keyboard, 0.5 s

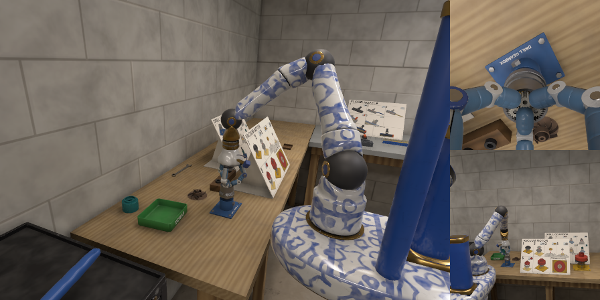R 31 448 899, 1 100 0, -99 1 -13, 11, tips 0 -13 132, 12 7 132, -12 6 133. Base. Camera 1416, 1 32 95, 100 -3 0

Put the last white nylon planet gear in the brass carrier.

> f4 x11
